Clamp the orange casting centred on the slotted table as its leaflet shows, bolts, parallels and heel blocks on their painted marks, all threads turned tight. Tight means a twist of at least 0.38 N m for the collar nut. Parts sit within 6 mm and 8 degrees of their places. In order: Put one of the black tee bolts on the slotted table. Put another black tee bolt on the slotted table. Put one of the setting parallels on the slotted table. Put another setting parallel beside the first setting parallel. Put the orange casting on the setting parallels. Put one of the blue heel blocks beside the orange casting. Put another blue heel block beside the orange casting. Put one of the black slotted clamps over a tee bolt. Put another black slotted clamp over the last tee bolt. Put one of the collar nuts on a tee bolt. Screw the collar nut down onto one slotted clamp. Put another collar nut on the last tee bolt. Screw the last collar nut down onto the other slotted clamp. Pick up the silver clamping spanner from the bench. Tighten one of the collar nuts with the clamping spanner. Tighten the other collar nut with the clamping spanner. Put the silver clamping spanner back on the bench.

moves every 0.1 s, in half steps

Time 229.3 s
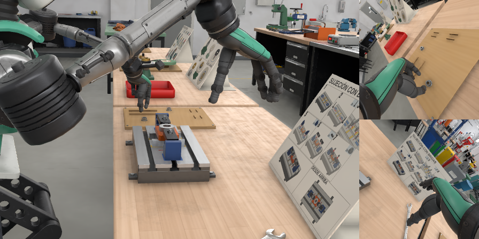C516 R531545452500600500592500540096t515488623i521606624m504606625r487607622l472604602e456535390 L471597628499600501472501404019t515477624i515429626m506456574r490459566l479461559e384528627

L500510502t500498500i500502500m500500501r500500501l500501500e500514502
Lt501493499i501507499m501500500r499500500l500500499e502502500
Lt499504502i499496502m500500502r500500501l500500501
Lt499502501i499497501
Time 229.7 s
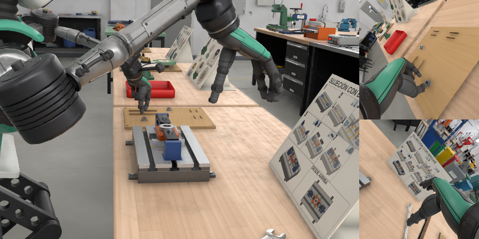C516 R531545452500600500592500540096t515488623i521606624m504606625r487607622l472604602e456534389 L471600628499600501473500404011t516472623i516435624m506456574r490460566l478461559e385529627

Li499496501
Lt500501500
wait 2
L500500498500502500500
L501502494500508502500
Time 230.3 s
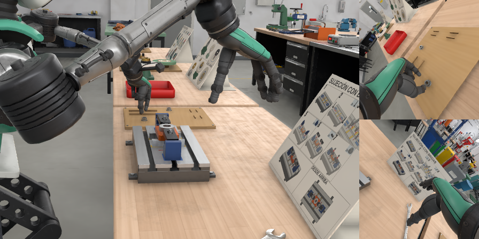C516 R531545452500600500592500540096t515488623i521606624m504606625r487607622l472604602e455534389 L472600628499600501472500404016t515475624i515432626m506456575r490459566l478461559e385529627

L505504489500510502500
L505504489500512502500
L505506491500508502500
L501508496
